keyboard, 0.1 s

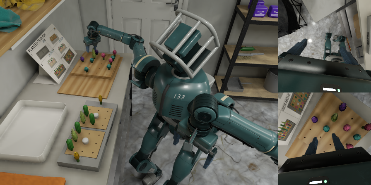R -332 791 1371, -23 94 25, 75 1 66, 48. L 182 608 397, 0 100 0, -70 0 71, 110. Base. Camera 960, 1 66 75, 100 -2 0

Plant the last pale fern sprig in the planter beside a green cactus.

R> a2 f1 w21 e2
